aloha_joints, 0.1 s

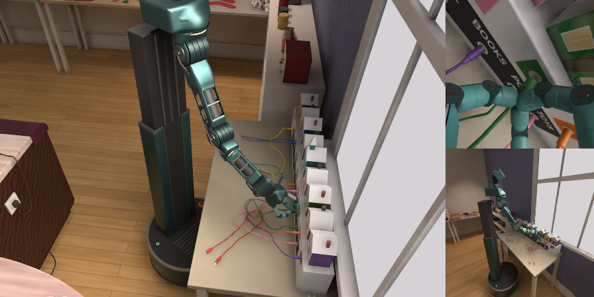R joints 11 25 56 37 -92 2, 581 36 126, 59 35 -73, 76 -55 35, 1, tips 0 -11 137, 4 3 134, -9 5 138. Torso joints 826. Base. Camera 939 -867 1309, -47 57 -67, 77 64 2
[0.198, 0.432, 0.975, 0.650, -1.603, 0.026, 0.01, 0.000, -0.011, 0.137, 0.004, 0.003, 0.134, -0.009, 0.005, 0.138, 0.826, 0.000, 0.000, 0.000]

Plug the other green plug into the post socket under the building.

[0.211, 0.440, 0.934, 0.682, -1.570, -0.045, 0.00, 0.000, 0.000, 0.129, -0.006, -0.003, 0.126, 0.005, -0.003, 0.126, 0.826, 0.000, 0.000, 0.000]
